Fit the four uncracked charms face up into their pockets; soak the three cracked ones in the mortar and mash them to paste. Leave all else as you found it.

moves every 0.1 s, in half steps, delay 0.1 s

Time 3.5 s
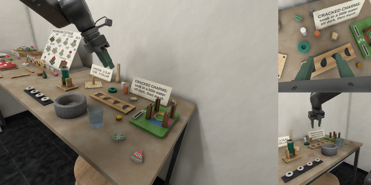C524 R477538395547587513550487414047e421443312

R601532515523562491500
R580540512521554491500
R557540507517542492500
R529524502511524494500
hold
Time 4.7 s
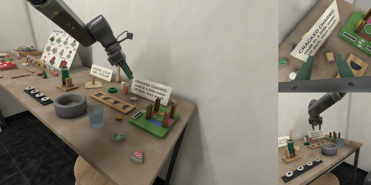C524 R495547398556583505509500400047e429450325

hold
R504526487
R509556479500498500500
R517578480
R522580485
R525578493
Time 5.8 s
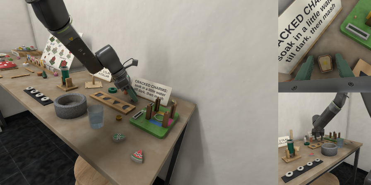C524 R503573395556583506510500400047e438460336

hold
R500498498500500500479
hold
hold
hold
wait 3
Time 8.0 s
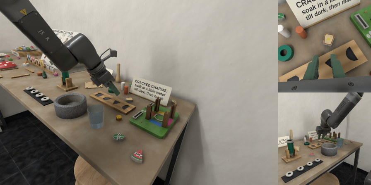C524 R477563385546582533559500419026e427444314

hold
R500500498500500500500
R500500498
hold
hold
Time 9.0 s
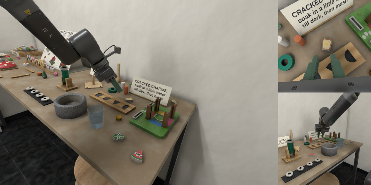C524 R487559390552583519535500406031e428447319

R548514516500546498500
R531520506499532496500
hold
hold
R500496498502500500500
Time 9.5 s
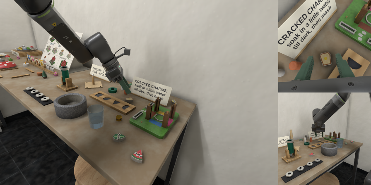C524 R494562392556583506512500401048e430452328

hold
R502504500
R506520499
R512536498
R516542500
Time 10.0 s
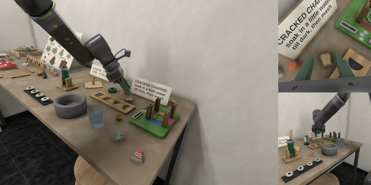C524 R495566392556583507511500401048e432454330

R516542500
R512532498
R508520499
R504508497
hold
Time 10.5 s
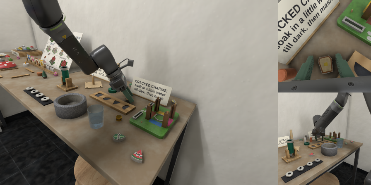C524 R498573393556583507511500401048e436458335

hold
R500498500500500500479
hold
hold
hold
hold
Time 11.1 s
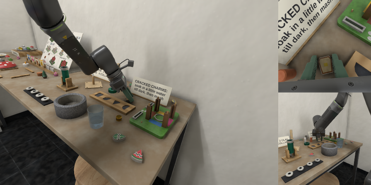C524 R498573393556583506511500401031e436458335

hold
R500498498500500500495
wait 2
R500484498
R497472496500498500500
R483466492500486500500
R466468486500472500500
R438470476500456500500
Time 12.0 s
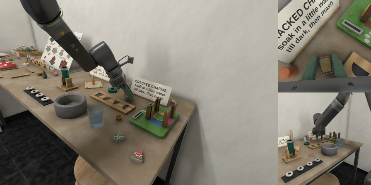C524 R496568392555583510518500402031e433453329

R417474467500444500500
R402480462500438500500
R403490464500440502500
R418502477500450502500
R442510488500462502500
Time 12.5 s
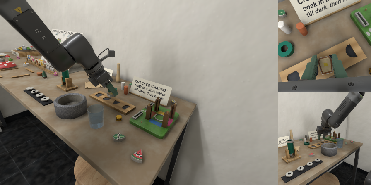C524 R473563384544583536563499423031e426443311

R469510496500478502500
R490504497
hold
hold
hold
hold
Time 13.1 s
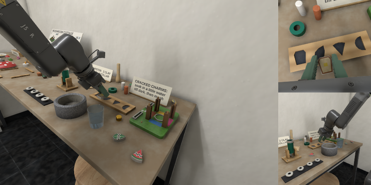C524 R468565383538583541573500432031e426443309

R500500500
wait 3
R492500517
R483504537
R473506554
R469506559
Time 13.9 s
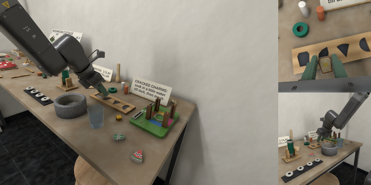C524 R465565388538583541573500432031e425444315

R471510554
R477514543
R487516526
R495514509
R498512500
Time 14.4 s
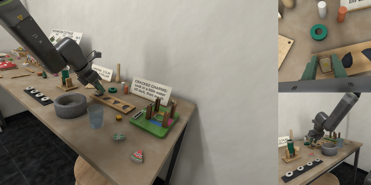C524 R460569400538583541573500432031e423448323

R500510498
R500508498
R502504498500500500510
R502504498500500500508
hold
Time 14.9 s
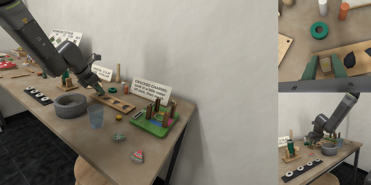C524 R460571400538583541573500432031e424449325

hold
hold
hold
R500476500
R500456500500502502500
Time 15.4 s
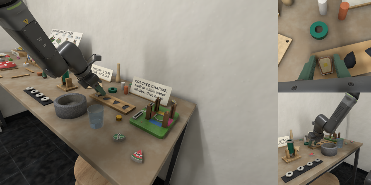C524 R460570400538583541573500432039e423449324

R502456502503514508500
R509466507506526517503
R518470516509540525500
R525472525510550531500
R529476533510556533500
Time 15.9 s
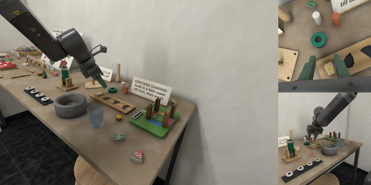C524 R463560403534587536551516415042e421447320

R533480536508558533500
R535484536508560531500
R535486538508560531500
R537486537506560529500
R537486537504562528500
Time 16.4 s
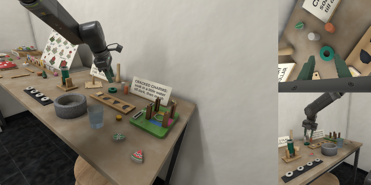C524 R472556414524593527493529405042e426451328

R537488537503562526500
R535488538503562524500
R535488538501562522500
R535488538499564522500
R537488537499564520500
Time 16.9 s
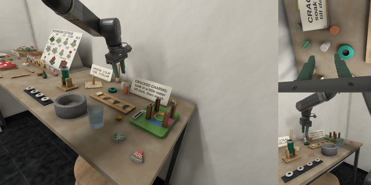C524 R482554425515598516435522427042e433461340

R537488537498564518500
R535488538496564519500
R537492537496564517500
R535500536494564515500
R530508532492564513500
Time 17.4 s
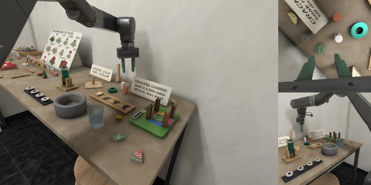C524 R492552435506600505403507476042e442477353

R523516523493556511500
R514520512495544509500
R504512503499524504500
hold
R500498498500500500500
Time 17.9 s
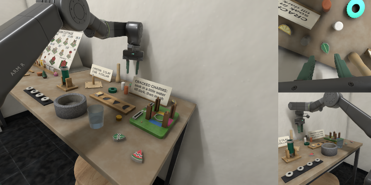C524 R495556439500600500400500509042e447489359

hold
hold
R498516498
R498536498
R498552500
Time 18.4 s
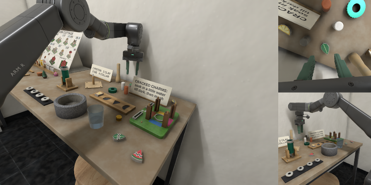C524 R495560439500600500400500508042e447490360

R500556500
R500556498
R500550498
R500534498
R500522498
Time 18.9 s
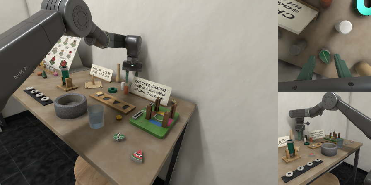C524 R495573439500600500400500508042e448493362

R500510498
hold
hold
R500498498500502500478
hold
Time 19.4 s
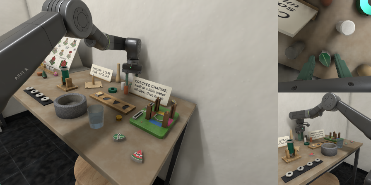C524 R495575439500600500400500509042e448494362

hold
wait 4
R500498498500500500495
hold
hold
hold
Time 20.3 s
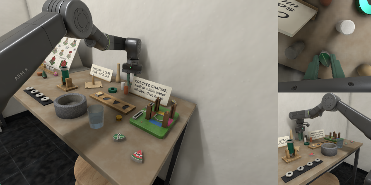C524 R495575439500600500400500509024e448494362

R499496496
hold
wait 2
R500484498
R497470496502502500500
R494460489502514500500
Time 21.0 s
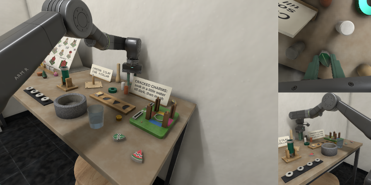C524 R495573439500600500400500509024e447492361

R491456477500530500500
R483450462500546500500
R475448449500556500500
R469456435500560500500
R468468430498562500500
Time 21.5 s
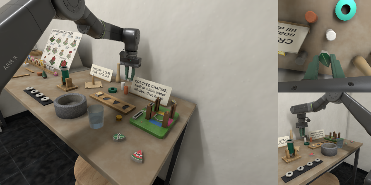C524 R491561430500600501410500544024e443476351

R466482426498562502500
R463492422500564502500
R463500422500562500500
R464508424500562500500
R466520426500562500500
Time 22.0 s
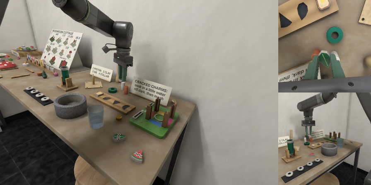C524 R481558410500600500449500586024e437460337

R467528430500560500500
R472530443500552500500
R479526460500540502500
R489516477498522502500
hold
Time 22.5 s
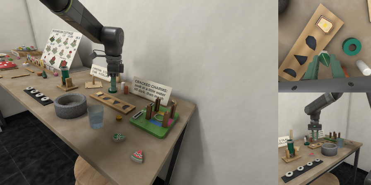C524 R474566396500600500493500600024e434455331

hold
hold
R488504483
R478510469
R473514463
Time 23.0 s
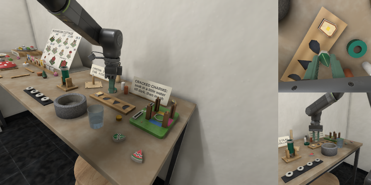C524 R472567393500600500494500600024e433453329

R478520469
R487518481
R495514493
R497512496
R499510496
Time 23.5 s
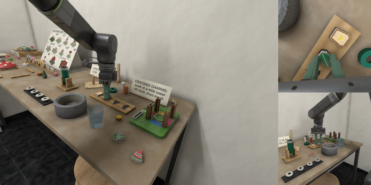C524 R469572389499600500494500600024e432453329

R500506498
R500504500500502500510
R500502500500502500508
R500500498
hold
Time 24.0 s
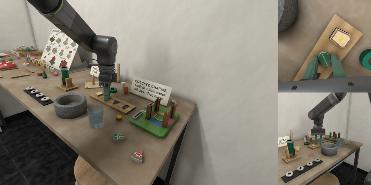C524 R469573388499600500495500600034e432453329

hold
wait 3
R500478498
R498458498
R484454498502504500500
R466462499500510500514
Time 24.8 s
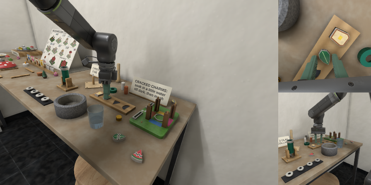C524 R468567388500600500495500600032e430451326

R433468497500520500500
R401472499500526500500
R377476498500530500500
R369482497500532500500
R376492496500530500500
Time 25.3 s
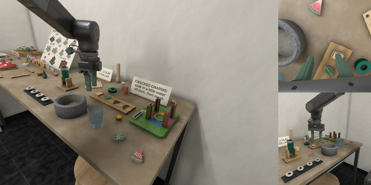C524 R445560388500600500516500599046e418445318

R395502498500526500500
R427516500500520500500
R458522500502514502500
R482516498500508502500
hold
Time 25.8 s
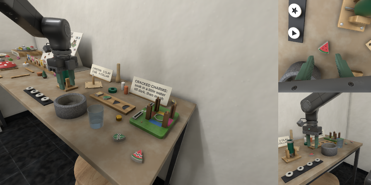C524 R424563388500600500535499594046e411445318

R500500498
hold
hold
hold
R500516498
R500534498
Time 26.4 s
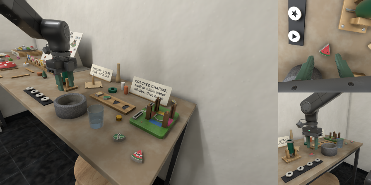C524 R424565388500600500535500594046e411446319

R500542498
R500540498
R500532498
R500522498
hold
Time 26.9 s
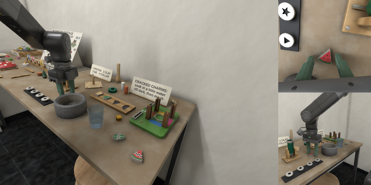C524 R423574388500600500535500594046e410449325

hold
R502498498
R502498498502500500479
hold
R500498498
hold
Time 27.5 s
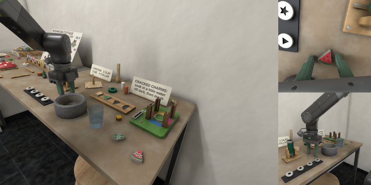C524 R424574388500600501535499594046e410449325

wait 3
R500500498500500500495
hold
hold
R502486498
R504472497500496500500
R512466498500482500500
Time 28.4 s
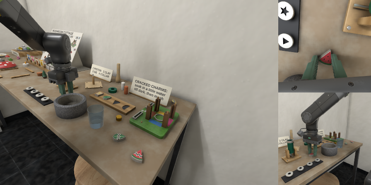C524 R424573388500600500535499594029e411448323

R526470497500466500500
R544476498500450500500
R560480496500438500500
R570486495500434500500
R572490495500432500500
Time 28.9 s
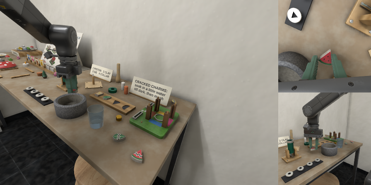C524 R434566388500600501494499600029e416446320

R572494497500432498500
R570494497500434498500
R570494497500434500500
R572492495500432500500
R572494495500432500500
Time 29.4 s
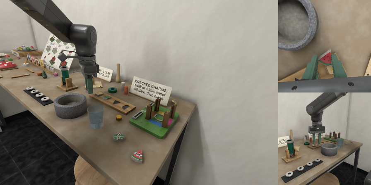C524 R453565387499600500438499578029e424448322

R572494495502432498500
R572498495502432498500
R570500493500434500500
R558504492500442500500
R543508490500454498500
